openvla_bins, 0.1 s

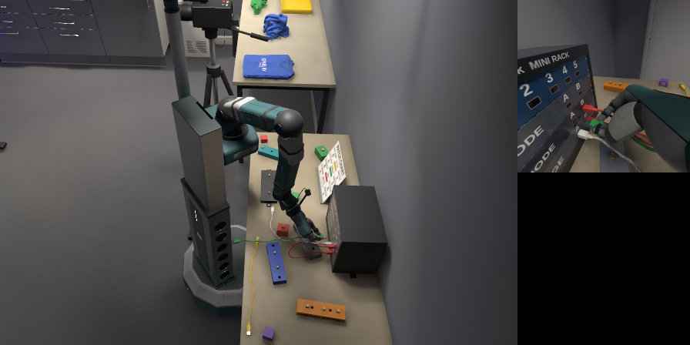R 245 261 1578, 70 51 51, -3 73 -68, 1, tips 15 36 124, 16 58 125, 6 45 63. Base. Camera 1423, 2 -69 -73

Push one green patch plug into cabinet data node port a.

128 129 128 128 128 128 0 128 128 128 128 128 128 128 128 128 128 128 128
